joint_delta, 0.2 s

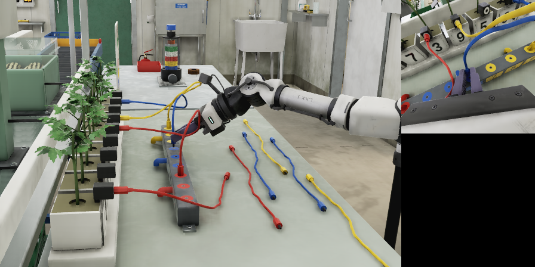R joints -50 72 92 111 144 49 -45, 856 -149 74, 73 -40 -55, -48 -88 0, 11. Torso joints 673. Base. Camera 1233 958 432, -35 -89 -29, -93 36 2

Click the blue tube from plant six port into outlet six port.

R500494504497506497501489 B500500500
